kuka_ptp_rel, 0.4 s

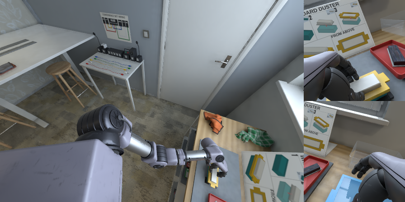R joints -23 3 131 -4 -65 45, 376 -280 159, 23 32 -92, 82 -57 1, 68, tips 15 5 124, 24 88 125, 5 88 125, -11 41 66, -27 38 60. L joints 25 -10 67 28 -66 -30, 578 53 66, -13 -32 -94, -84 53 -7, 28, tips 17 -25 124, 22 -67 125, 5 -68 125, -12 -41 59, -27 -39 53. Torso joints 524. Base. Camera 170 74 870, 8 61 -79, 99 -13 0

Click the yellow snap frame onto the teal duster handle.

R: GRIP(67.4)
L: PTP_REL {A1 0.12, A2 -0.02, A3 1.84, A4 -0.42, A5 -1.71, A6 1.01}
L: GRIP(31.5)
L: SET_thumb({thumb_x 0.1, thumb_y 3.0, thumb_z -0.1})
L: SET_index({index_x 0.0, index_y -4.0, index_z 0.9})
L: SET_middle({middle_x 0.0, middle_y -3.2, middle_z 0.2})
